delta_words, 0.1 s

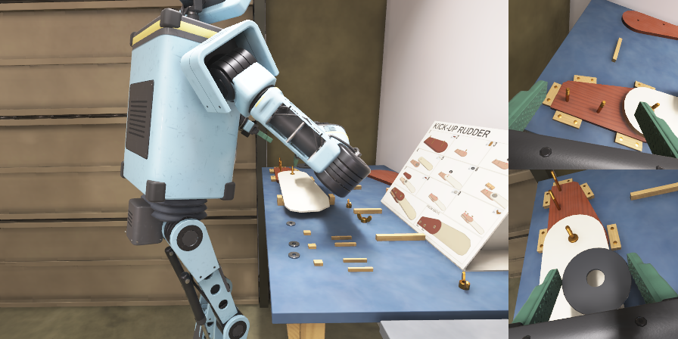R 196 245 1161, -3 62 79, 100 0 4, 78. L 54 182 1405, 81 57 13, 16 0 -99, 104. Base. Camera 348, 0 23 97, 100 2 0

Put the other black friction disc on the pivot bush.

R right 1 near 1 tipaway 0 close 18 L right 1 near 1 tipaway 0 open 1 B500507526
